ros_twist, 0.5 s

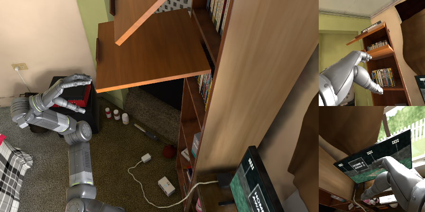R 392 -190 441, 60 66 -45, 75 -66 2, 96, tips 15 -12 123, 21 106 124, 4 106 125, -13 107 122, -28 104 102. L 271 434 615, 85 -40 -34, -44 -19 -88, 96, tips 15 12 123, 21 -105 124, 4 -106 126, -13 -107 122, -28 -104 102. Camera 225 -195 1253, 30 56 -77, 88 -48 -1

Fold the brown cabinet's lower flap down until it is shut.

right_twist: {linear: {x: 0.000, y: 0.000, z: 0.000}, angular: {x: 0.00, y: 0.00, z: 0.00}}
right_gripper: {position: 0.096}
right_thumb: {thumb_x: 0.000, thumb_y: 0.000, thumb_z: 0.000}
right_index: {index_x: 0.000, index_y: 0.000, index_z: 0.000}
right_middle: {middle_x: 0.000, middle_y: 0.000, middle_z: 0.000}
right_ring: {ring_x: 0.000, ring_y: 0.000, ring_z: 0.000}
right_little: {little_x: 0.000, little_y: 0.000, little_z: 0.000}
left_twist: {linear: {x: -0.018, y: -0.019, z: 0.118}, angular: {x: 0.54, y: -0.01, z: -0.12}}
left_gripper: {position: 0.096}
left_thumb: {thumb_x: 0.000, thumb_y: 0.000, thumb_z: 0.000}
left_index: {index_x: 0.000, index_y: 0.000, index_z: 0.000}
left_middle: {middle_x: 0.000, middle_y: 0.000, middle_z: 0.000}
left_ring: {ring_x: 0.000, ring_y: 0.000, ring_z: 0.000}
left_little: {little_x: 0.000, little_y: 0.000, little_z: 0.000}
